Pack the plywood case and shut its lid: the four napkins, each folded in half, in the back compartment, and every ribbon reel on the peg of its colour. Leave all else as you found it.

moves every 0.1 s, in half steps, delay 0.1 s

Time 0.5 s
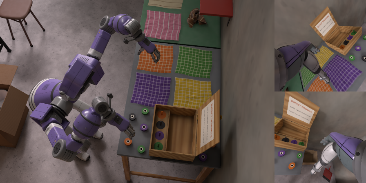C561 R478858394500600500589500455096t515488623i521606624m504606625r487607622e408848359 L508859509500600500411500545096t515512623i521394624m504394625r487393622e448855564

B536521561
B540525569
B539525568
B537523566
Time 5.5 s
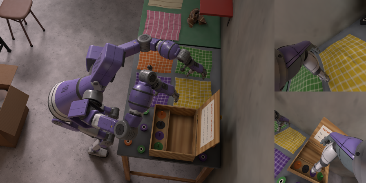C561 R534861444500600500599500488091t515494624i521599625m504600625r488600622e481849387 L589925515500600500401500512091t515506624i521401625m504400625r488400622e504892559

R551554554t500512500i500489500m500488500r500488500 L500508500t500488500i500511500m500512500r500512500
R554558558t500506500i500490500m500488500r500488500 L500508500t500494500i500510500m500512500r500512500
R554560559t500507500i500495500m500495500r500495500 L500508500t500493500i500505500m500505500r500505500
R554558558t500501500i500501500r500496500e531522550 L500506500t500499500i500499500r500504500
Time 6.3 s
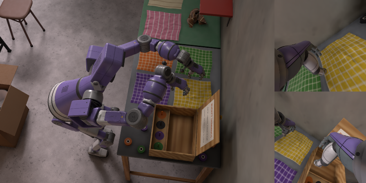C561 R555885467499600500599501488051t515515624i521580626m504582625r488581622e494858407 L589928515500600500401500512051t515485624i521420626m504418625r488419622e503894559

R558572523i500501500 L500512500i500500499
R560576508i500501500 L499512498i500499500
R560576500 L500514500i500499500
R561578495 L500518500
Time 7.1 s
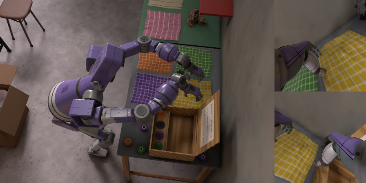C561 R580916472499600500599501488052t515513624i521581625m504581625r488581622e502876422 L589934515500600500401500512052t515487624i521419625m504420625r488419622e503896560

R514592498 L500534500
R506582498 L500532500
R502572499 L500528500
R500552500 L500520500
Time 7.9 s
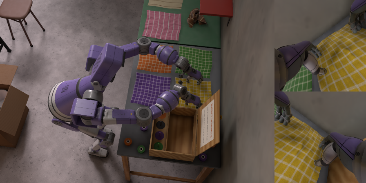C561 R584944472500600500599500488052t515513624i521581625m504581625r488581622e502891424 L589944515500600500401500512052t515487624i521419625m504420625r488419622e502901560

hold
R500500500 L500502500
R500506500499500498500 L500508500
R500514500499500496500 L500514500499500498500
R499514498 L500514500
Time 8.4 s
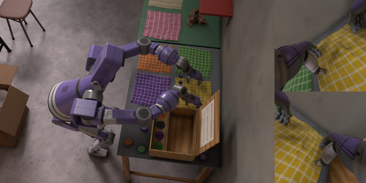C561 R584944472501600500599499488052t515513624i521581625m504581625r488581622e502891424 L589944515500600500401500512052t515487624i521419625m504420625r488419622e502901560

R500508500 L501510502
R500506500 L500508500
R500508500 L500508500
R500508500 L500508500
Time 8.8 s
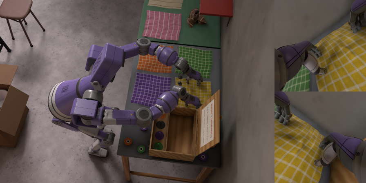C561 R584946471502600500599498488052t515513624i521581625m504581625r488581622e502893424 L589947515501600500401501512052t515487624i521419625m504420625r488419622e502903560

R500506500 L500506500
R500506500 L500508500
R500508500
hold
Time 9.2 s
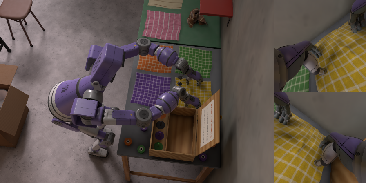C561 R584947471502600500599498488052t515513624i521581625m504581625r488581622e502893424 L589947515501600500401501512052t515487624i521419625m504420625r488419622e502903560

hold
hold
L500510500
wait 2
Rt500505500i500495500m500495500r500495500 Lt500495500i500505500m500505500r500505500
R502510499 L500508500
R502508499i500495500m500495500r500495500 Li500505500r500505500
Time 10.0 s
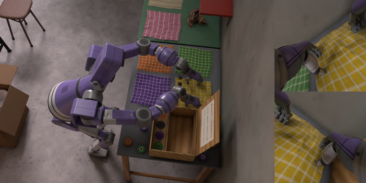C561 R584948471501600500599499488051t515514624i521580625m504580625r488580622e502893424 L589947515501600500401501512052t515487624i521420625m504420625r488420622e502903560

R502508499i500495500m500495500r500495500 Lt500495500i500505500m500505500r500505500
Rt500505500i500495500m500495500r500495500 Li500505500m500505500r500505500
Rt500501500i500495500m500495500r500495500 Li500505500m500505500r500505500
Ri500495500m500495500r500495500 Lt500494500i500505500m500506500r500505500
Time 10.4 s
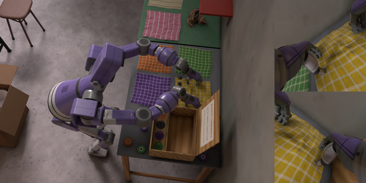C561 R584948471501600500599499488044t515514624i521573625m504573625r488573622e502893424 L589947515501600500401501512045t515486625i521427625m504424626r488426622e502903560

Ri500495500m500495500r500495500 L501510502i500505500m500506500r500505500
Rt500501500i500495500m500495500r500495500 Li500505500m500506500r500505500
Ri500495500m500494500r500495500 Lt501493500i500505500m500506500r500505500
Rt500501500i500495500m500494500r500495500 Li500505500m500501499r500505500
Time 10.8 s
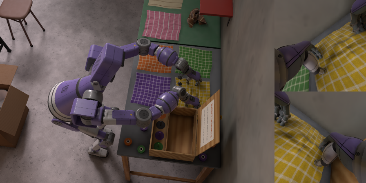C561 R584948471501600500599499488039t515514624i521567625m504568626r488567622e502893424 L589947515501600500401501512040t514485625i521433625m504428626r488433622e502903560

Ri500495500m500494500r500495500 Lt500493500i500505500m500501499r500505500
R500508500i500494500m500498499r500495500 L500510500t500497499i500505500r500505500
Ri500494500r500495500 Li500505500r500505500
Ri500494500r500495500 L502508501i500506500r500505500
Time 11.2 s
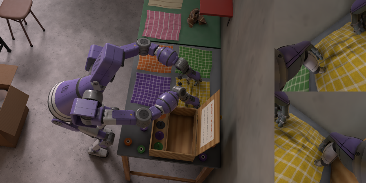C561 R584947471502600500599498488035t515513624i521561626m504565626r488561622e502893424 L589947515501600500401501512033t515483625i521439626m504430625r488439622e502903560

Ri500494500r500494500 Li500506500r500505500
Ri500493499r500494500 Li500507499r500505500
Ri500492499r500494500 L498510501i500508499r500505500
Rt501510499i500494498m500499500r500498500 Lt501486498i499509496m500504499r500498500
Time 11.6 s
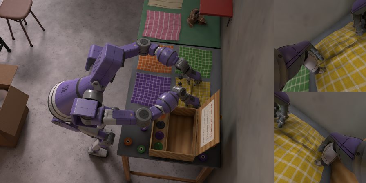C561 R584947471502600500599498488031t515514624i521556626m504564625r488555622e502893424 L590947515502600500401502512030t515481624i521443626m504430625r488445622e502903560

Rt502525496i499488495m500495498 Lt502473494i499516493m500508498r500497500
Rt503537491i498483492m500491497 L496510501501500502500t504464488i498522489m500511497r500498500
Rt504537488i498483491m500490496r500499500 Lt503470489m500510497r500501500
R502506499t503527490i498484493m500491498r500497500 Lt503476490i498517493m500507498r500504500
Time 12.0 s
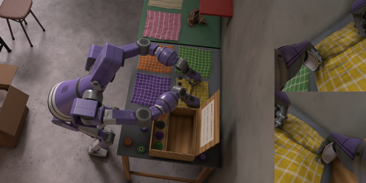C561 R584948472502600500599498488007t516531622i521546623m504560623r488553622e502894424 L589948515502600499401502512006t516465622i521452623m504437623r488444622e502903560

R501508498t503526490i497483492m500493499r500495500 L500508500t503475489i498518493m500505499r500504500
Rt503526489i497481490m500494499r500495500 Lt503474489i497520492m500504500r500504500
R501508498t504526489i497480489m501494499 Lt503474489i497521490m500504500r500505500
Rt504526488 Lt505477489i497523488m501505499r500505500
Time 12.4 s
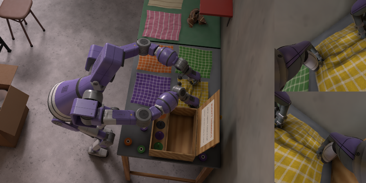C561 R584948472502600500599498488000t515536622i521548625m504551622r487549622e502894424 L589947515502600499401502512000t514459620i521450625m504444622r488448622e502903560

Rt504527488m501494498 Lt506480491m501506499
Lt507480490i496521489
R501508498 L499510502m500506498
Lt506480490m500506497
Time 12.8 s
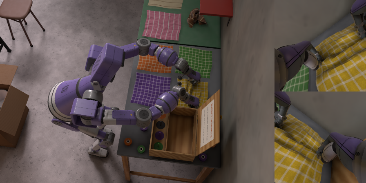C561 R584948472502600500599498488000t515537622i522548625m505549622r488547622e502894424 L589948515502600499401502512000t512455619i522452625m504446623r488453622e502903560

hold
hold
Lt507479490m500506497
R501508498
hold
Lm500507497
hold
Rt504526488 Lt507479489
hold
hold
Rm500495498
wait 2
R501502498 L499506504
R501498498 L499500504
R502492499m499494498 L499494502
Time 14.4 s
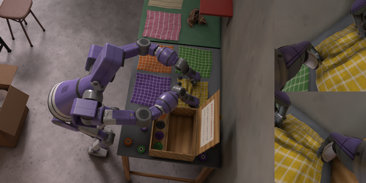C561 R584947472502600500599498488000t515538622i522548625m505549623r488547622e502893424 L589948515502600499401502512000t512454620i522452625m503447623r488453622e502903560

R500484500 L499484502
R500476500 L499476502
R499470498501500502500t505525489m501493497 L498470501m501505498
R499468498i497481490 L498468501501500502500
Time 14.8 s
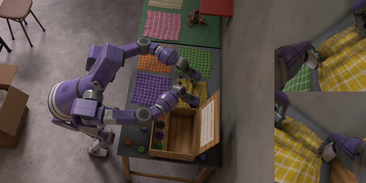C561 R584944472502600500599498488000t513540621i521547624m503549623r488547622e502892424 L589945515501600500401501512000t512454620i522452625m503449623r488453622e502902560

R500468500t505525488 L500468500
R498468501 L500468500
R498470501m501492496 L498470501
R499468498 L498468501501500502500
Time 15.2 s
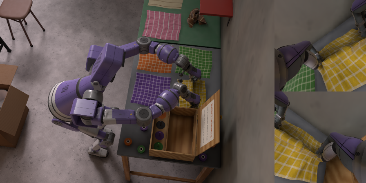C561 R584938472501600500599499488000t513540622i521547625m504549624r488547622e502889423 L589938515500600500401500512000t512454620i522452625m504449623r488453622e502899560

R500470500499498502500t506525487 L500470500
R500476500 L500476500
R500482500 L500482500
L500490500
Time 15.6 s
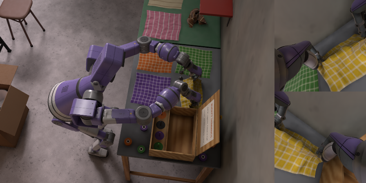C561 R584931471500600500599500489000t513540622i521547625m505549624r488547622e502886424 L589932515499600500401499512000t512454620i522452625m504449623r488453622e503897560

hold
hold
R500500500
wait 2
R498494501 L498494501
R496482501 L496482501
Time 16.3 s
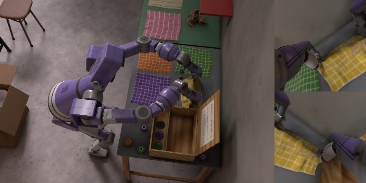C561 R583930471500600499599500489000t513541622i521547625m505549624r488547622e502885424 L589931515499600500401499512000t512454620i522452625m504449623r488453622e503896560

R494468500 L494466502
R492456500502502499500e498470494 L492454502
R490442501 L490442501e499468504
R486432502 L486432502
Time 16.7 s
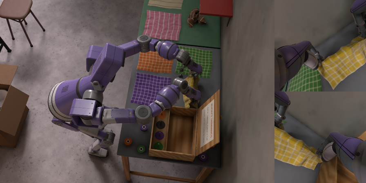C561 R582924472500600500599500488000t513540622i521547625m505549624r488547622e502881423 L587924515500600500401500512000t512454620i522452625m504449623r488453622e503894560

R478426502 L480424504
R471426502 L474426503
R465430502 L465430502
R461436501 L461434501
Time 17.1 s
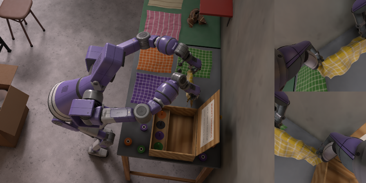C561 R578909472500600500599500488000t513541622i521547625m505549624r488547622e501873421 L583909516500600500401500512000t512453620i522452625m504448623r488453622e503887561

R457436502 L457436502500500500500
R452438501e489460482 L452438501
R449442496 L449440496
R448444486 L449444488e490468509
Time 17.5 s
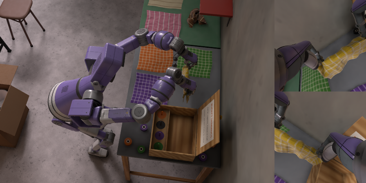C561 R569896472500600500599500488000t513541622i521547625m505549624r488547622e499866417 L574896516500600500401500512000t512453620i522452625m504448623r488453622e501882564

R454452469 L454452469
R461466451 L461464451
R471482433 L473480433
R481492426 L481492426
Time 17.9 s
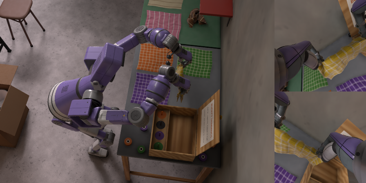C561 R559886466500600500599500488000t513541622i521547625m505549624r488547622e496861408 L564886510500600500401500512000t512453620i522452625m504448623r488453622e500876564

R485498423e477506432 L485498423
R486500423e473504435 L487500425
R486500421 L486500421
R486498421 L486500421
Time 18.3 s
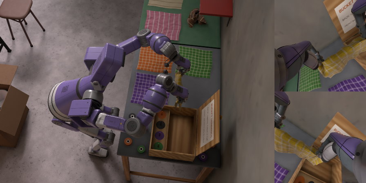C561 R555885450500600500599500488000t513541622i521547625m505549624r488547622e491862393 L561885494500600500401500512000t512453620i522452625m504448623r488453622e505874554

R486500423 L487500425e516482448
R487500425 L487500425
R485500425 L486500423
R486502421 L486502421
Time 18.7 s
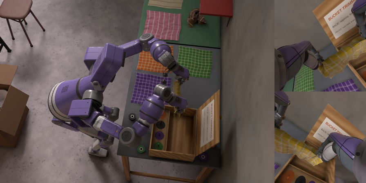C561 R553884434500600500599500488000t513541622i521547625m505549624r488547622e485864381 L558884478500600500401500512000t512453620i522452625m504448623r488453622e509871543

R486502423 L487500425
R486500421e458506454 L486500423
R486500423 L486500423
R485500423 L485500423e499482438
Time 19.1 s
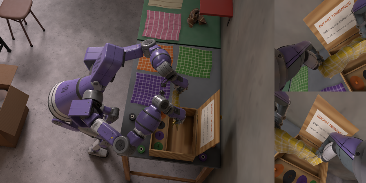C561 R550885418500600500599500488000t513541622i521547625m505549624r488547622e477867371 L555885461500600500401500512000t512453620i522452625m504448623r488453622e512869529

R487502431 L487500431e493468446
R489500441 L489500441e491472455
R492498457 L492500457
R495498468 L493500469
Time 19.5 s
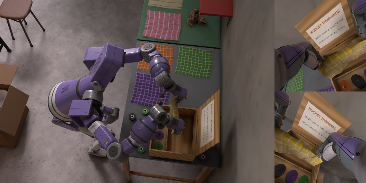C561 R547885403500600500599500488000t513541622i521547625m505549624r488547622e470870363 L553885446500600500401500512000t512453620i522452625m504448623r488453622e511864517

R496500480 L497500482
hold
L500500500
hold
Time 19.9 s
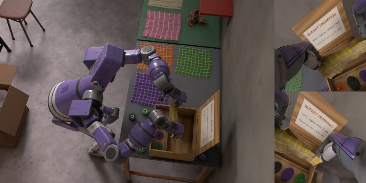C561 R546885398500600500599500488000t513541622i521547625m505549624r488547622e467871362 L552885442500600500401500512000t512453620i522452625m504448623r488453622e510864513

hold
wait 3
R502506499 L502508499
R502516499 L502516499
R504526499 L504524499
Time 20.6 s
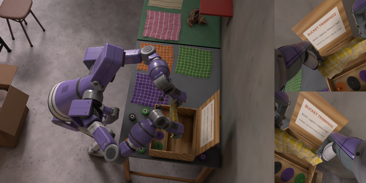C561 R546885398500600500599500488000t513541622i521547625m505549624r488547622e467871362 L552885442500600500401500512000t512453620i522452625m504448623r488453622e510864514

R504532499 L504530501
R506540498 L504540501
R506546498 L504548499
R506552498 L504552499
